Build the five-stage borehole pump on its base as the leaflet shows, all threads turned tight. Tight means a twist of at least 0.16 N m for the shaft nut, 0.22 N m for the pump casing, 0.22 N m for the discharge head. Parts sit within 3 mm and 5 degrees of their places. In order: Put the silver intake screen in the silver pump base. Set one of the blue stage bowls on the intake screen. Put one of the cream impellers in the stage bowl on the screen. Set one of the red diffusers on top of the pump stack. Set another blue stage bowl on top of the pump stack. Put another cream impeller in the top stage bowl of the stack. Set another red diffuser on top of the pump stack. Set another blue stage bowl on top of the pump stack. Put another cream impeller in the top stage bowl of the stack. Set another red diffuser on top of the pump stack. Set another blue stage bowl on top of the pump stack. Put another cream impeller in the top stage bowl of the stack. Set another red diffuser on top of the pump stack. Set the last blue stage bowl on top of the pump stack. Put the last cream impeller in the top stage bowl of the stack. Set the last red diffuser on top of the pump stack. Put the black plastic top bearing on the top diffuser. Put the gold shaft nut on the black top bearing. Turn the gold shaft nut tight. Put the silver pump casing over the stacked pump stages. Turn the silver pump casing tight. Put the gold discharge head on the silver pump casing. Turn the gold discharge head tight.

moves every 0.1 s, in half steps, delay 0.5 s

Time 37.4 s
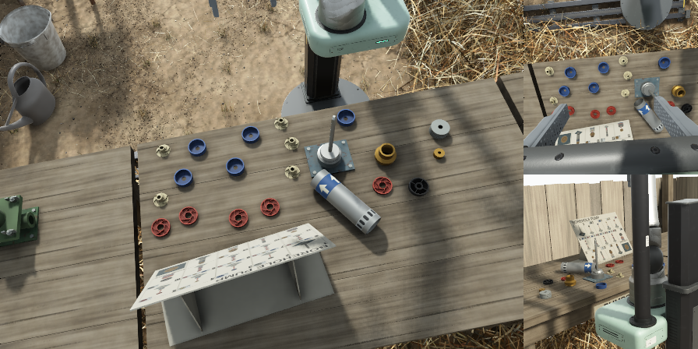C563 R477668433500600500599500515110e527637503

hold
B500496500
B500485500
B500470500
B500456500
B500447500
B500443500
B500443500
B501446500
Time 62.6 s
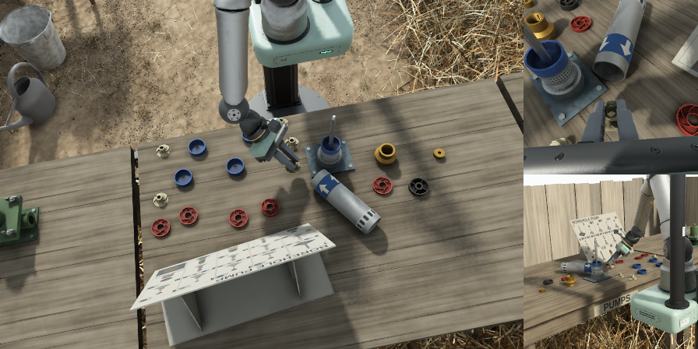C563 R501763393563571467454500411014e477651467

R539402516500494500500
R549410519499494498500
R558432524499494498500
R566460529500494500500
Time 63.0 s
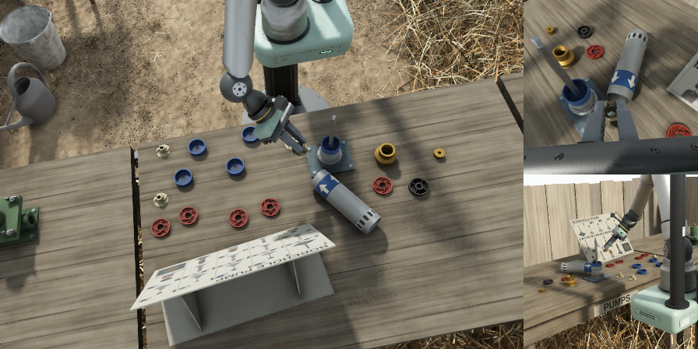C563 R507740394564571470457500410014e485642480

R558488525500494500500
R537508517
R516514508
hold
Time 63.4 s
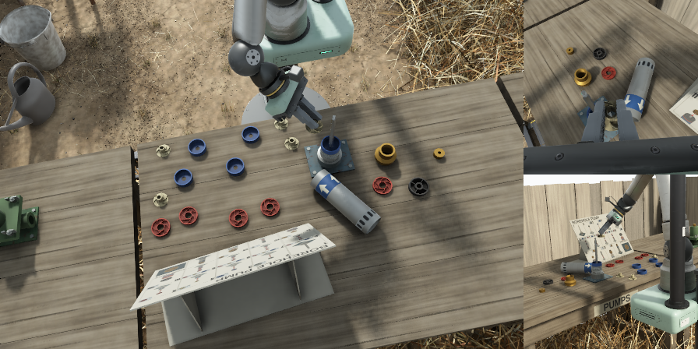C563 R518721398565571472461500408014e492636493

hold
hold
hold
hold
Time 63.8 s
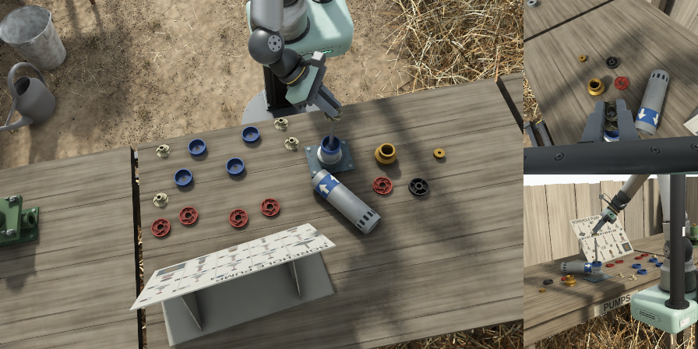C563 R527721402566571474463500407014e494635496

R499500498
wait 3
R500510500
R498520501
R498526501
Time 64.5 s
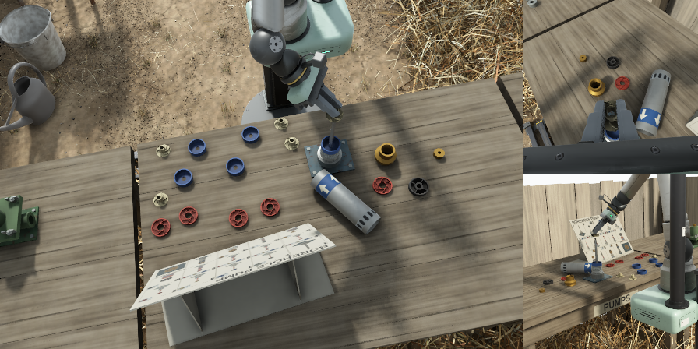C563 R527721402566571474463500407014e494635496

R501526502
R502530499
R500534500
R499548498
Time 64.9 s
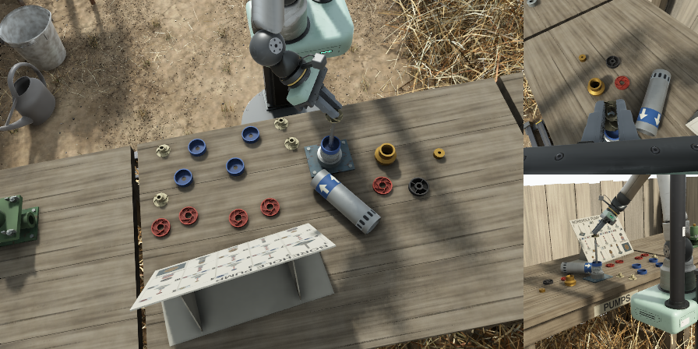C563 R526723402566571474463500407014e494635495

R499560498
R497564499
R499576498
R499562498
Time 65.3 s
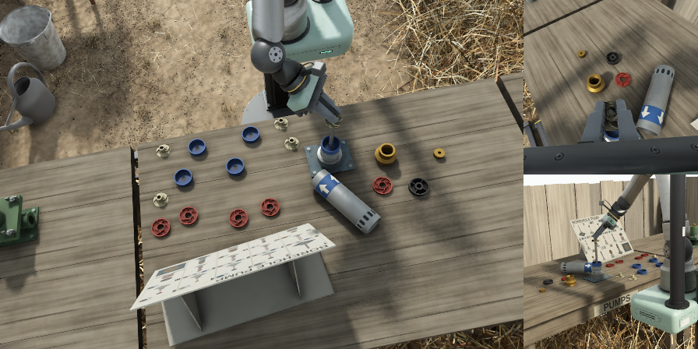C563 R527730402566571474464500407014e493636491

R497570499
R499560498
R497564499
R499548498
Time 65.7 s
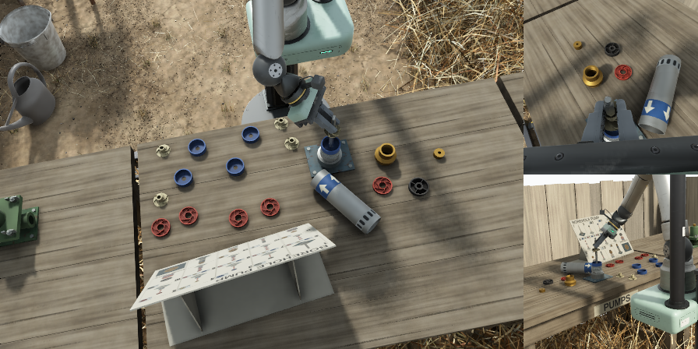C563 R527741402567570474464500407014e491639484

R497536499
R499530498
R497516499
R497518499
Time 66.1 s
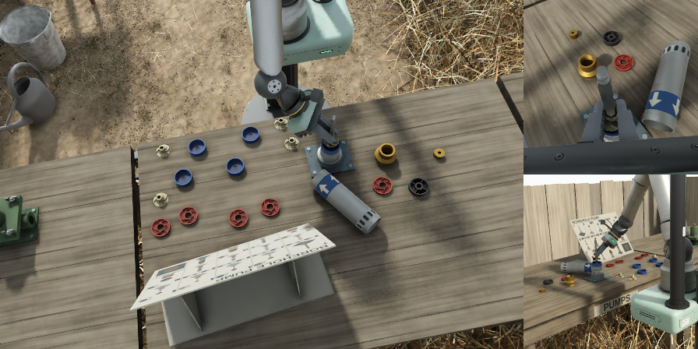C563 R527754402566570474464500407014e488644475

hold
hold
R497514499
R497508499
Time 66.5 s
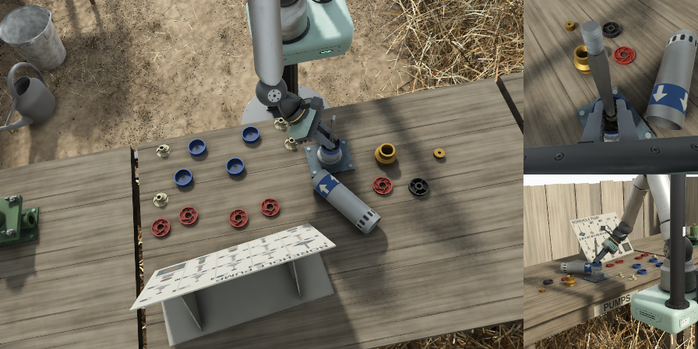C563 R527759402567570474464500407014e487646472

R497506499
R497504499502500504510
R497502499502500504507
hold
R496488502
R486476504500500500540
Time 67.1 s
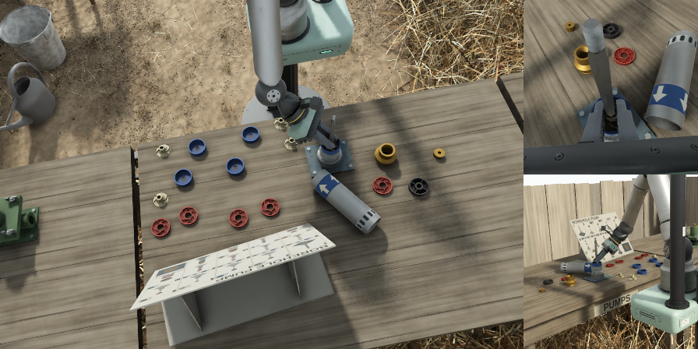C563 R527759402567570474464500407014e487646472

R466470508500500500540
R447476507500500500540
R423496498500500500510
R411516483
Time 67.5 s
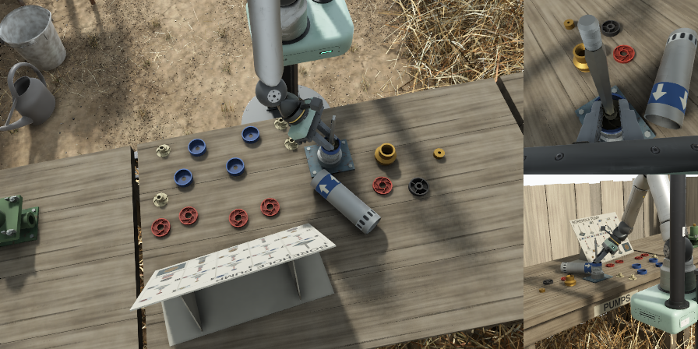C563 R526759402566571474464500407021e487645473

R413526458e454532458
R424524437
R436522420
R448518411
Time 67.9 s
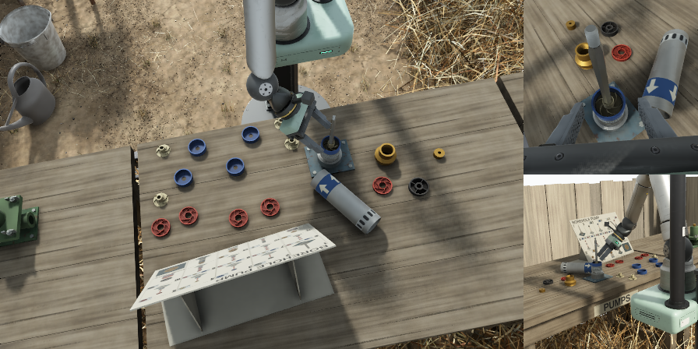C563 R517754403566571474464499407069e485644476

R451520408500500500500
R453526409
R458536420
R463542437
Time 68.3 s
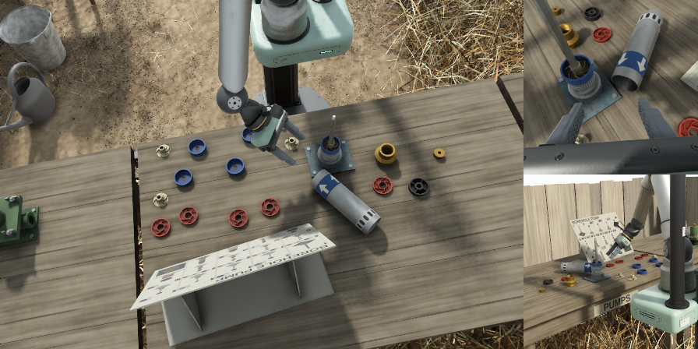C563 R499759393566571474464500407069e476652465

R476536463
R489528483
R498514494
hold
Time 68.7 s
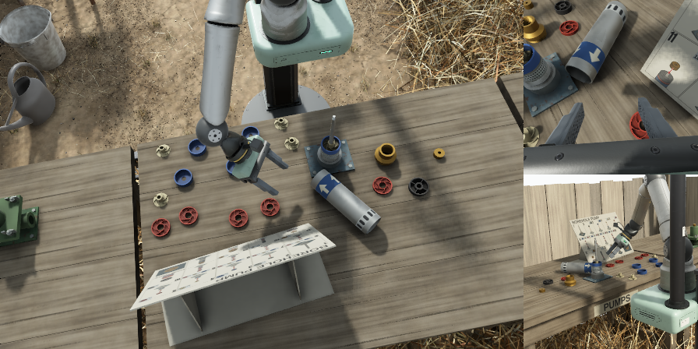C563 R488764373566571475464500407069e471666452

R501500502
hold
hold
hold
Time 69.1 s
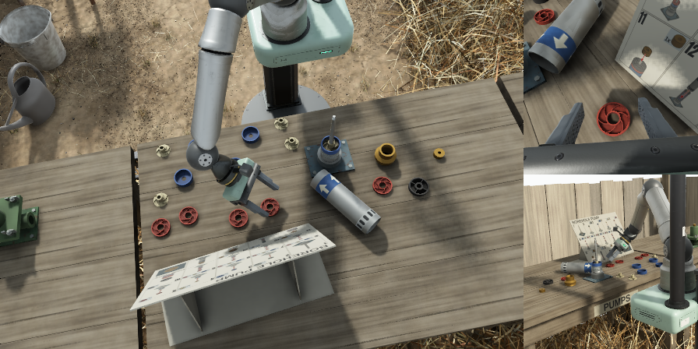C563 R484771366566571475464500407069e469673447

R500520500500498500500
R500536500
R499538498
R500526500
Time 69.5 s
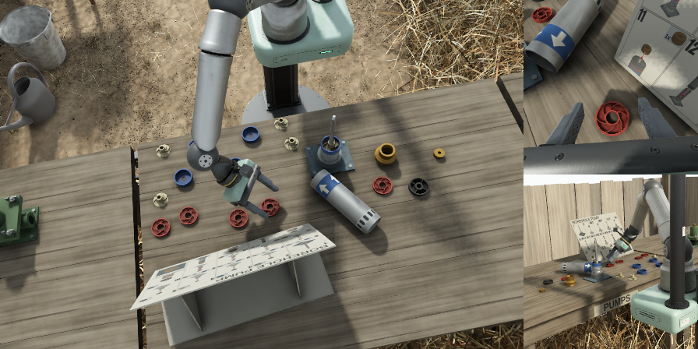C563 R484771366566571474464500407069e469673447

R500516500
hold
hold
hold
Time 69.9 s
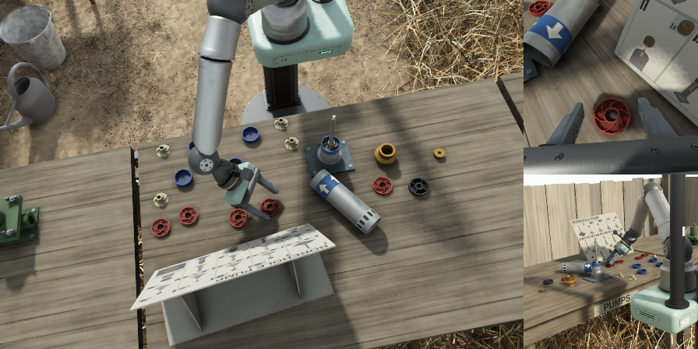C563 R484777366566571475465500406069e467676445

R500500500500500500464
hold
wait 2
R501492502
R501480502
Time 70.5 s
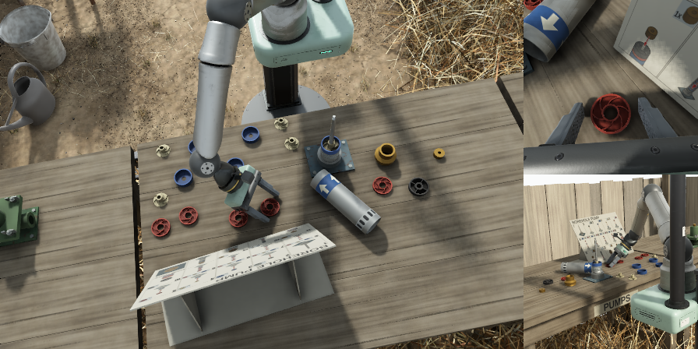C563 R484779366566571475465500406069e467677445

R509462507
R520440517
R537426530
R549420540
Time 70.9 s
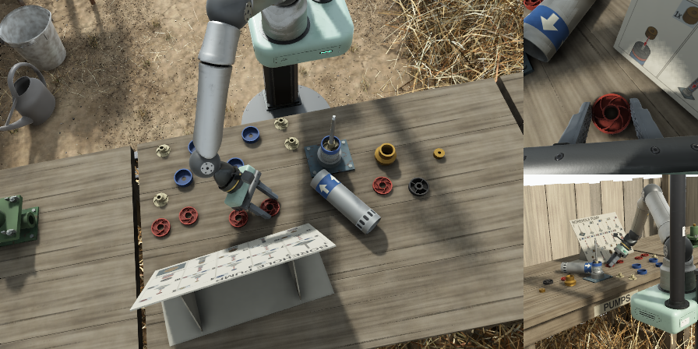C563 R484778366566571475465500406049e467677445

R554420547
R552418547
R551414544
R549410538502500499500
